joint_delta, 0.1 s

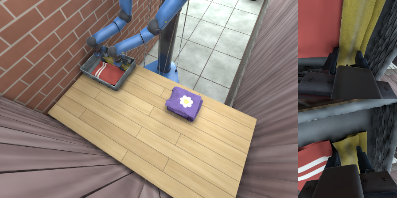R joints 17 8 83 -4 -102 73, 420 -334 43, -21 0 -98, -98 1 21, 45. L joints -43 34 43 9 -87 -49, 421 -147 42, -22 0 -97, -97 1 22, 45. Torso joints 786. Base. Camera 938 417 977, -35 -23 -91, -49 87 -3

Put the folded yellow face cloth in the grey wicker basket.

R501495519503497499500 L498489531491489505500 B500500500
